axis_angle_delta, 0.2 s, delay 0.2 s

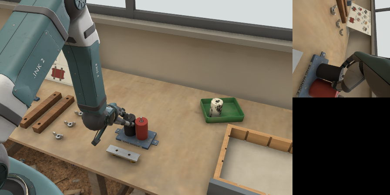R 582 48 90, 57 -45 -69, 62 78 0, 27, tips 15 17 124, 15 74 125, 6 45 63. Camera -24 -341 737, 71 36 -61, 44 -90 -2

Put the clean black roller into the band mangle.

position: 0.0 0.0 -0.1; gripper: 3.5; thumb: 0.0 -0.7 0.0; index: 0.0 0.7 0.0; middle: 0.0 0.0 0.1
